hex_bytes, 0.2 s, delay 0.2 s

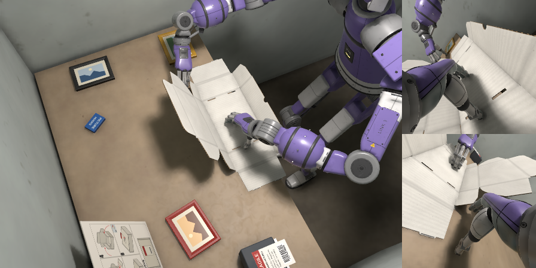R -77 1261 876, -21 97 -13, 19 -9 -98, 96, tips 15 -12 123, 21 102 125, 5 106 125, -13 107 121. L 140 1275 635, -26 96 -7, 36 3 -93, 96, tips 16 10 122, 21 -98 126, 4 -106 125, -13 -107 122. Base. Camera 2092, 0 90 44, 100 0 0

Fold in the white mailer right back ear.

9058817117D066F71500080080080080380F7FC8008008008008008008008008008008008002538008008007F780D80C800800800800800800800800800
